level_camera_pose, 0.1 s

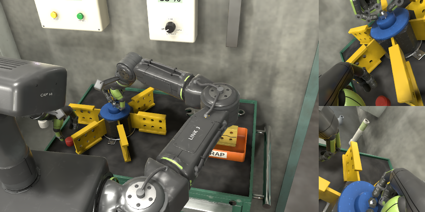R -189 696 903, 0 100 0, -64 0 77, 12, tips 17 28 107, 17 66 108, 7 44 74, -10 40 66, -21 39 59. L -349 745 835, 0 100 1, -41 1 -91, 43, tips 15 -18 125, 24 -76 125, 6 -76 125, -10 -40 66, -21 -39 59. Base. Camera 1762, -4 62 79, 100 6 0
R453674476500600500436500577012t500500500i500500500m500500500r500500500l500500500 L413686459500600501459501409043t500500500i500500500m500500500r500500500l500500500 B500500500

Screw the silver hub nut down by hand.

R453674476501600501413500549012r500500499 Lt500501500i500499500l501500500
